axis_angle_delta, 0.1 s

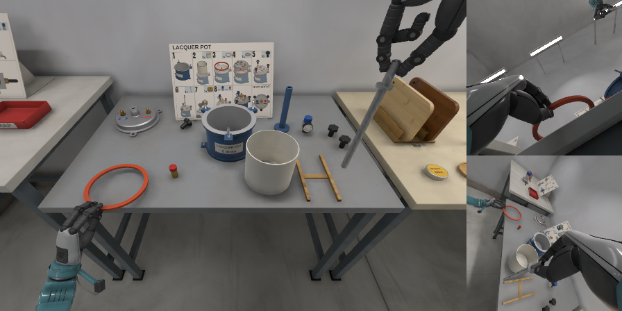R 495 -236 1172, 0 0 -100, 64 77 0, 0, tips 16 36 124, 16 57 125, 7 45 63. L 493 363 792, 96 -27 3, 3 -1 -100, 1, tips 16 -39 124, 22 -55 125, 4 -55 125. Base. Head 0 44. Camera 181 0 1291, 72 0 -69, 0 -100 0

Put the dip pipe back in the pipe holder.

right position: 0.0 0.0 0.0; thumb: 0.1 1.4 -0.4; index: 0.2 -1.3 -0.5
left position: 0.0 0.0 -0.1; rotation: -0.61 0.57 -0.55 0.1; gripper: 0.0; thumb: 0.3 -2.9 -1.4; index: -0.2 1.8 -0.8; middle: 0.1 1.0 -0.5
base: 0.0 0.0 0.0
head: 0.0 0.1
